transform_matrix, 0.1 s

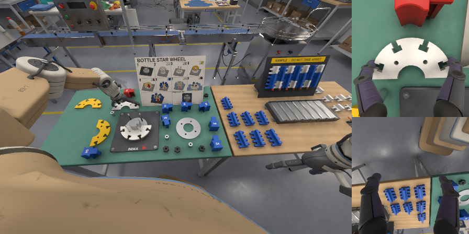R 294 -346 171, 0 0 -100, -18 98 0, 126, tips 0 -74 146, 0 74 147. L 496 509 7, 30 12 -95, 38 -93 0, 126, tips 0 86 139, 0 -84 140. Base. Head 17 54. Camera 86 21 621, 55 17 -81, 30 -96 0
right matrix: -0.983 -0.183 -0.002 0.294 -0.183 0.983 0.002 -0.346 0.001 0.002 -1.000 0.171; gripper: 0.126; thumb: 0.000 -0.074 0.146; index: 0.000 0.074 0.147
left matrix: 0.877 0.379 0.295 0.496 0.358 -0.926 0.123 0.509 0.320 -0.003 -0.947 0.007; gripper: 0.126; thumb: 0.000 0.086 0.139; index: 0.000 -0.084 0.140
base: 0.000 0.000 0.000
head: 0.300 0.950

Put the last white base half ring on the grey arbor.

right matrix: -0.983 -0.183 -0.001 0.295 -0.183 0.983 0.002 -0.346 0.001 0.002 -1.000 0.171
left matrix: 0.878 0.379 0.293 0.496 0.358 -0.925 0.124 0.509 0.318 -0.004 -0.948 0.017; thumb: 0.000 0.077 0.143; index: 0.000 -0.070 0.146
